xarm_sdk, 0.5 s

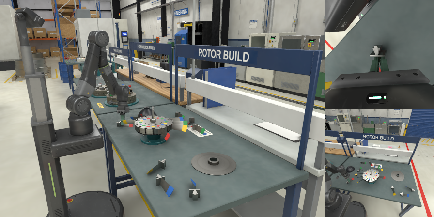R 328 -8 20, -13 -21 -97, 49 84 -25, 5. Base. Camera -52 -1519 593, 39 87 -29, 91 -42 -3
arm.set_servo_cartesian([328.2, -7.6, 19.8, -165.6, -0.3, 149.6])
arm.set_gripper_position(41)
base.move(0.0, 0.0, 0.0)

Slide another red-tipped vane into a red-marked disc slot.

arm.set_servo_cartesian([332.6, -12.0, 65.4, -165.5, -0.3, 151.5])
arm.set_gripper_position(2)
base.move(0.0, -0.1, 0.0)
